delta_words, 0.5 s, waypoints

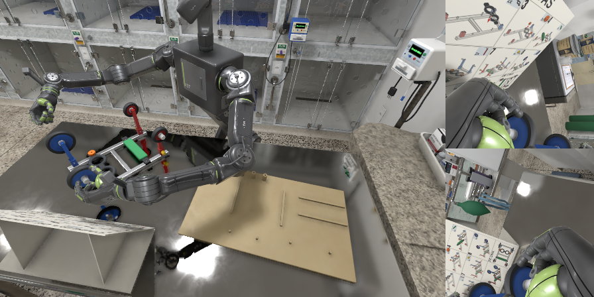R -686 524 722, 68 1 -73, -64 50 -59, 25, tips 15 19 124, 15 75 125, 6 44 74, -10 40 66, -21 39 59. L -401 526 429, -70 0 71, 61 -50 61, 26, tips 15 -19 124, 15 -75 125, 6 -43 74, -10 -40 66, -21 -39 60. Base. Camera 725, 1 69 73, 100 -1 0

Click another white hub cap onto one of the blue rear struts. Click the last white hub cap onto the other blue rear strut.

done
